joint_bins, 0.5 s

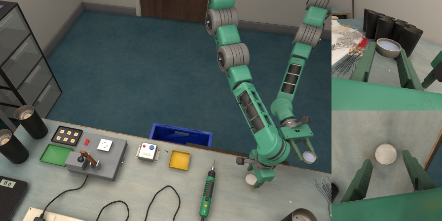R joints -6 25 29 32 147 104 64, 590 -178 783, 0 0 -100, -100 1 0, 62. L joints -34 -15 49 43 -97 -42 -57, 602 -10 909, 100 0 0, 0 -100 0, 41. Torso joints 321. Base. Camera 946 -565 1751, -61 7 -79, 13 99 -1

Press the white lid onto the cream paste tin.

128 134 118 124 133 117 133 143 128 128 128 128 128 128 128 80 128 128 128 128
